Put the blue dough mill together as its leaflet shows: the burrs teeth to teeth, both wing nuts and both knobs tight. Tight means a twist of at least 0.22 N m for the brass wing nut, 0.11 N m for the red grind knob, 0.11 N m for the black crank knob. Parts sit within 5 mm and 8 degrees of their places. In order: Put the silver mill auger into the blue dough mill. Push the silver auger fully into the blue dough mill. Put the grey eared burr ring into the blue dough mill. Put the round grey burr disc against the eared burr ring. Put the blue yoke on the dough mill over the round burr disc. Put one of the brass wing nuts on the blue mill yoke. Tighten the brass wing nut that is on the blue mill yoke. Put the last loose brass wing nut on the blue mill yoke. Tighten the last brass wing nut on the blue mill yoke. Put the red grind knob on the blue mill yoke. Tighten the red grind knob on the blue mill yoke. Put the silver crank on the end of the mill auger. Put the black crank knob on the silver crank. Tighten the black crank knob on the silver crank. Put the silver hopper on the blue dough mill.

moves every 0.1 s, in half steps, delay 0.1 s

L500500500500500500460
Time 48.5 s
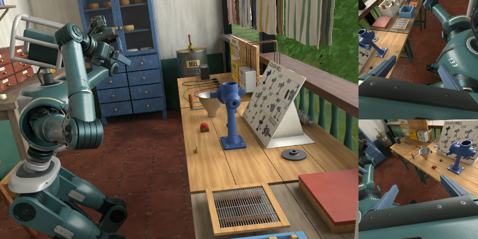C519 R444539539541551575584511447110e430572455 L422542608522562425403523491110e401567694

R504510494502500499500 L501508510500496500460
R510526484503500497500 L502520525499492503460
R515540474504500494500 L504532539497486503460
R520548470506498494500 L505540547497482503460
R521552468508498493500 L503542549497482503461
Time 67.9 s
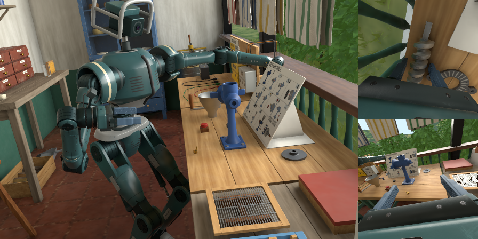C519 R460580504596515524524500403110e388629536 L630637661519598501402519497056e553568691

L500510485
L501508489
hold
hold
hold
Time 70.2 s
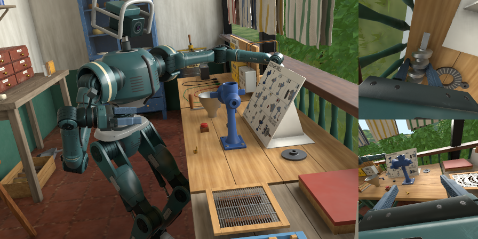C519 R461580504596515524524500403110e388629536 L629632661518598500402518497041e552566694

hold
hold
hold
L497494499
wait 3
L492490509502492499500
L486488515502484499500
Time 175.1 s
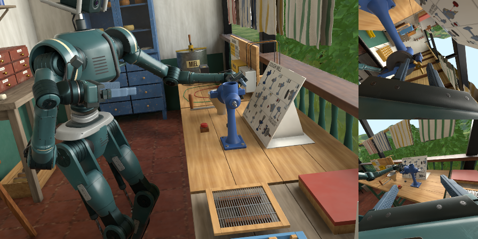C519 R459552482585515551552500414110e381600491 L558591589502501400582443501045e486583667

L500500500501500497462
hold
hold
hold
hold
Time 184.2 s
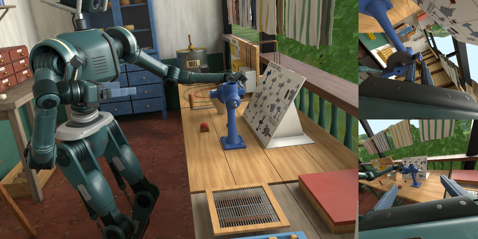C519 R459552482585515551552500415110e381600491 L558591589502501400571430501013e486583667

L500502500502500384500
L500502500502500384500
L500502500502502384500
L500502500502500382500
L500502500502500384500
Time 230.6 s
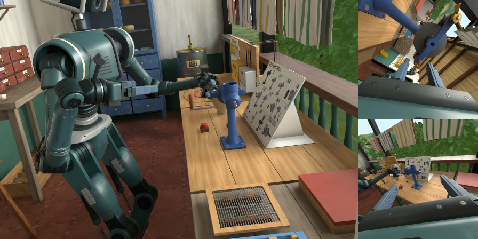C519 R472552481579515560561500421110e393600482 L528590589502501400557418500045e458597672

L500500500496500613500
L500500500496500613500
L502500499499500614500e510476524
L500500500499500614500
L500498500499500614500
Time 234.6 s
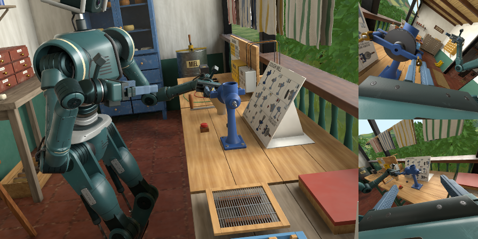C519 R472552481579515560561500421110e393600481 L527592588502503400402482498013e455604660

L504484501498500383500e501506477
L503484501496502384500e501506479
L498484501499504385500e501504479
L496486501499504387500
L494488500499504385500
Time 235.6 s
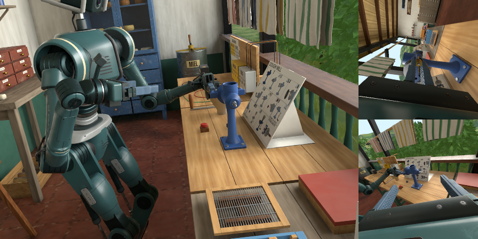C519 R473552481579515560561500421110e393600482 L530590588505501400508600501013e455607651

hold
L488500502501504502532
hold
hold
hold
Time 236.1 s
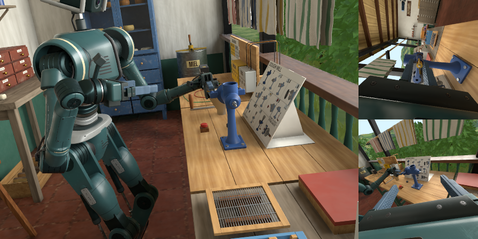C519 R472552481579515560561500421110e393600482 L528590589503500400509600501034e454607651

hold
hold
L500500500501500508500
L502500499500500546500e502500499
L500500500499500589500
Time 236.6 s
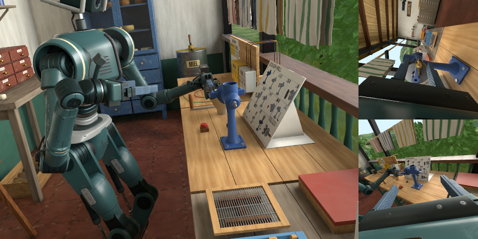C519 R472552481579515560561500421110e393600482 L528590589503501400496600501045e455607652

L500500500498500612500
L500500500498500616500
L500500500498498616500e500496515
L500502500498498616500
L500500500498498616500
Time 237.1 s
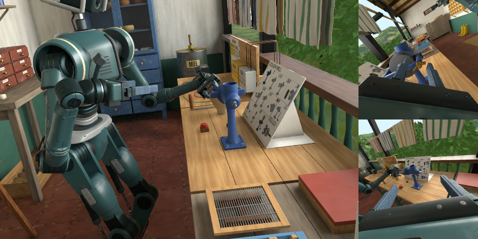C519 R472552481579515560561500421110e393600482 L528590588503501400413549498045e455605656

L500500500498500618500
L500500500498500616500e503494516
L500500500498498616500
L500500500498498616500
L501498502498498616500
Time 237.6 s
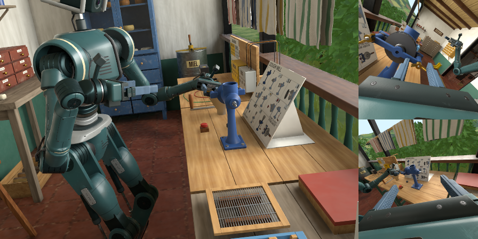C519 R472552481579515560561500421110e393600482 L528590588503501400414449497045e456603661

L501500502498500616500
L500500500498500616500e504490520
L500500500498498616500
L500498500498498616500
L500500500498500616500
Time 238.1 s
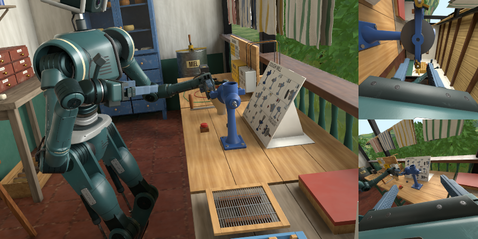C519 R472552481579515560561500421110e393600482 L528590588503501400490400499045e457601666

L500500500498500616500
L500500500498500618500e507484523
L500498500498500616500
L502498499498498616500
L500500500499498616500
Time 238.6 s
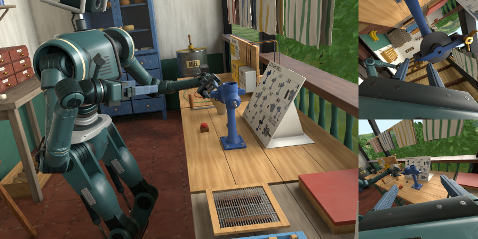C519 R472552481579515560561500421110e393600482 L528590588502501400581442502045e459596672

L500500500498500616500
L500500500498500616500
L501500502498500616500e511476522
L500498500498500616500
L500500500498500616500
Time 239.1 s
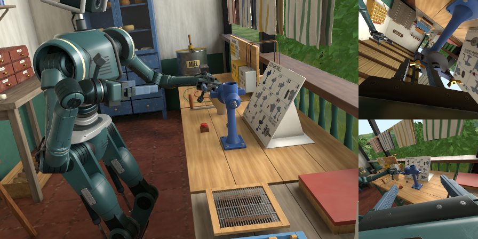C519 R472552481579515560561500421110e393600481 L528590589502501400591541503045e462589680

L500498500497498608500
L500500500499498570500
L500500500500500527500
hold
L500500500500500500461
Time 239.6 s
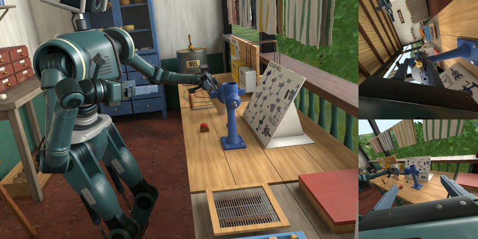C519 R472552481579515560561500421110e393600481 L528590588503501400549587502045e464584684

hold
hold
hold
hold
hold
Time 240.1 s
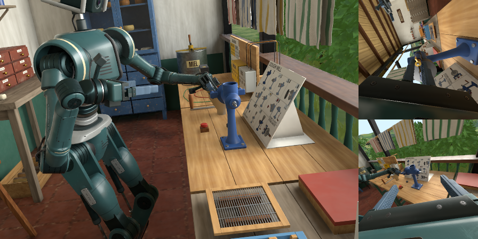C519 R472552481579515560561500421110e393600481 L529590589504501400550587503014e464584684

hold
hold
L491502499499502492500
L491502499502502453500
L491502499503504411500e485528480
L493504498504504387500
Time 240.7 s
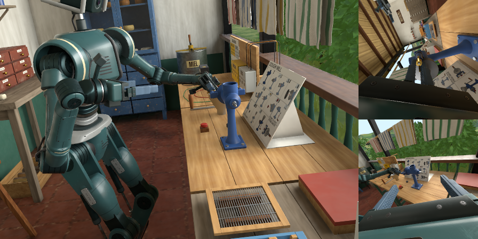C519 R472552481579515560561500421110e393600481 L529590589504501400560580503013e464585683

L494506500504502383500
L496508499504500383500
L500510500504500383500
L502512499506500382500e488530470
L504512501506498382500
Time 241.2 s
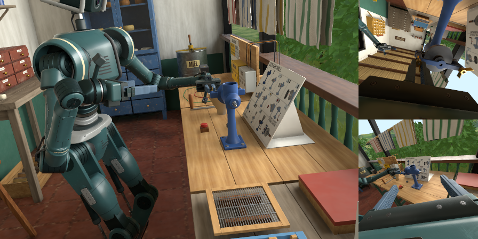C519 R472552481579515560561500421110e393600482 L528589589502499400600491502013e460592677

L508510499504498383500
L511510501504498381500
L513508500504496381500
L515506500502496382500
L517504501502496382500e493520466
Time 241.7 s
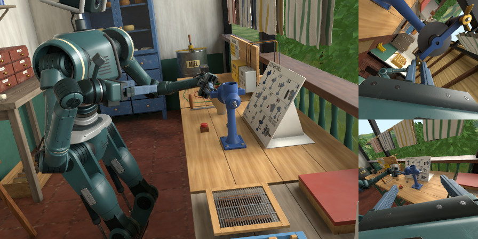C519 R472552481579515560561500421110e393600482 L526590588500501400543409500013e457598670

L517500501501496380500
L517498501499494380500
L517494501499496380500
L517492501499496380500
L515490500497496379500
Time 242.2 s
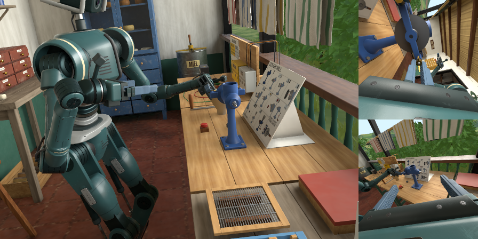C519 R472552481579515560561500421110e393600481 L526591588500502400444417498013e456602664

L513488500497498379500e498512467
L511486501497498379500e500512466
L508484499497500379500e501510470
L504484501497500379500
L502484499497502381500
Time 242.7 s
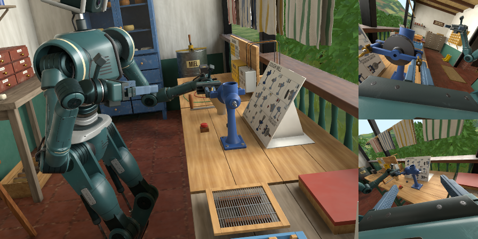C519 R472552481579515560561500421110e393600481 L528592588502503400400508498013e455605657

L498484501497502381500
L496486501497504381500
L494488500499504380500e501504477
L492490501500504382500e501504477
L490492501502506390500e501504483
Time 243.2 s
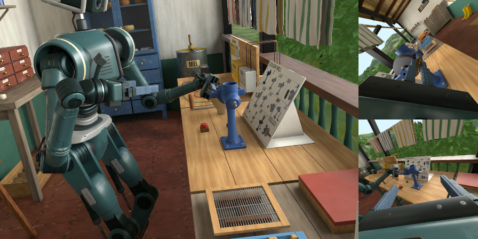C519 R473552481579515560561500421110e393600481 L529591588504501400457590499013e455606653

L489496499502506428500
hold
L488500502501504496500
hold
hold
L488500502500504500532
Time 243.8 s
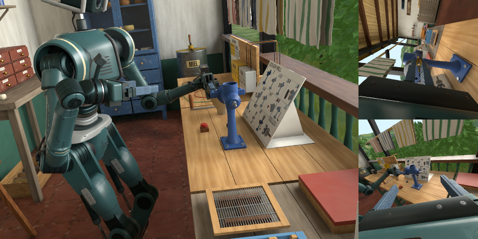C519 R473552481578515560561500421110e393600482 L530590588505500400509600501013e455607650

hold
L490500501
hold
hold
hold
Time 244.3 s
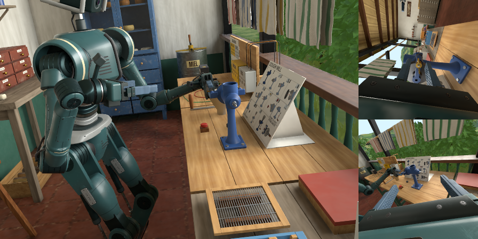C519 R472552481579515560561500421110e393600482 L528590589503500400509600500041e454607650

L500500500501500508500
L500500500500500546500
L500500500499500589500
L500500500498500612500
L500500500498500616500e500496513
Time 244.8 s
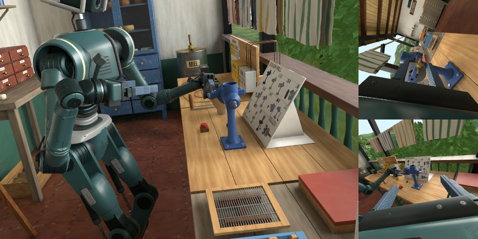C519 R472552481579515560561500421110e393600482 L528590589503501400468595500045e455606653

L500500500498498618500
L500500500498498616500
L500500500498498616500
L500500500498500616500e501496516
L500500500498500616500
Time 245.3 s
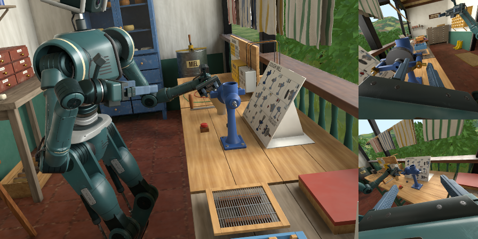C519 R472552481579515560561500421110e393600482 L528590588503501400402519497045e455605657

L500500500498500616500
L500500500498498616500
L500500500498498616500e502492518
L500500500498498616500
L500500500498500616500
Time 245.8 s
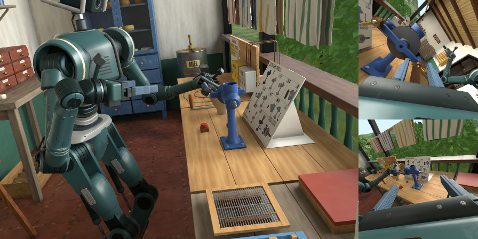C519 R472552481579515560561500421110e393600481 L528590588503501400426432497045e456603662

L500500500498500618500
L501498502498500616500
L501498502498498616500e505486522
L500500500498498616500
L499500498498500616500
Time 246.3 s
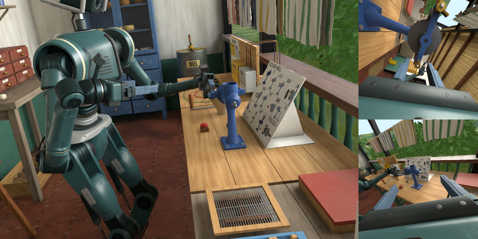C519 R472552481579515560561500421110e393600482 L528590589503501400522402500045e457599668

L500500500498500616500
L501500502498500616500
L500500500498500616500e510480524
L502498499498500616500
L500500500498500616500
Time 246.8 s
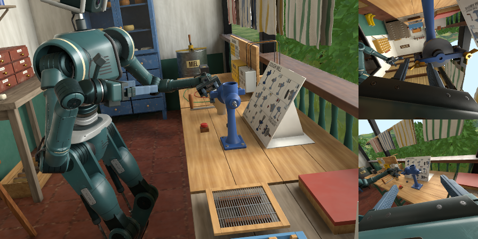C519 R472552481579515560561500421110e393600482 L528590589503500400595470502045e459594675

L501500502499500616500e510474526
L500500500499500616500
L500498500498500616500
L500500500497498608500
L500500500497498570500
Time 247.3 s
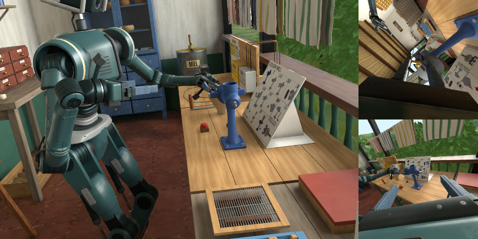C519 R472552481579515560561500421110e393600482 L528590588502501400574567502045e463587681

L500500500498500528500
hold
L500500500502500499461
hold
hold
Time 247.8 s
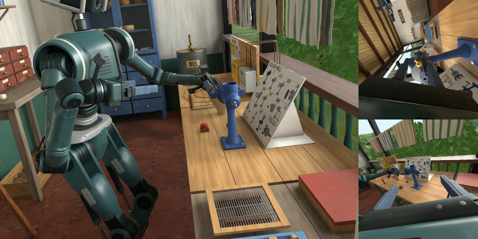C519 R472552481579515560561500421110e393600481 L528590588503501400550587502036e464585683

hold
hold
hold
hold
hold
